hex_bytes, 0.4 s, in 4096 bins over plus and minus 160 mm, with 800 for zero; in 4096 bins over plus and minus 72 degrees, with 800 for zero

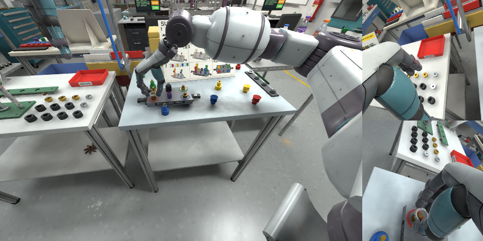R -120 308 480, 0 100 0, -98 0 20, 23, tips 22 35 153, 33 78 155, 9 79 155. L -333 113 410, 0 100 0, 62 0 -78, 119, tips 22 14 152, 30 -130 154, 6 -130 154. Base. Camera 378, 0 71 71, 100 0 0

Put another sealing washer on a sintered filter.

801804867800800800ED6800800800800800800800800800800800800800800800000800800800800800800800800800800800800
